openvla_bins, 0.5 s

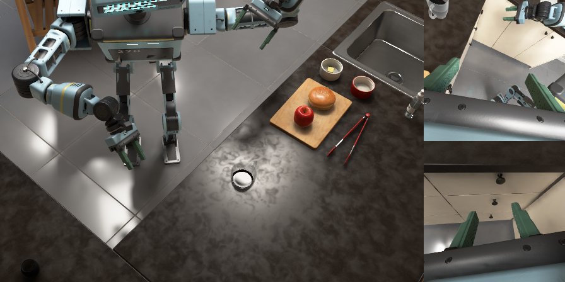R -263 71 1663, 44 86 24, -54 47 -70, 56. L 127 -363 1661, -57 80 19, -80 -60 10, 110. Camera 1616, 5 -58 -81

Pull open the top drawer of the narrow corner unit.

147 182 139 117 139 128 130 128 128 128 128 128 128 255
